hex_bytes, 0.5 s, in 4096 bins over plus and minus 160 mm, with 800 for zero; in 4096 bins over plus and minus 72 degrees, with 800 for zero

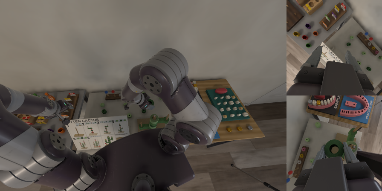R 39 597 329, 48 84 24, 52 -5 -85, 56. L -459 566 264, -28 90 33, 76 0 65, 78. Base. Head -20 57. Camera 949, 0 84 55, 100 0 0

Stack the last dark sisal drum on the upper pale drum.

8398FE79577C83E8EC8278008008008008008002C8800800800800800
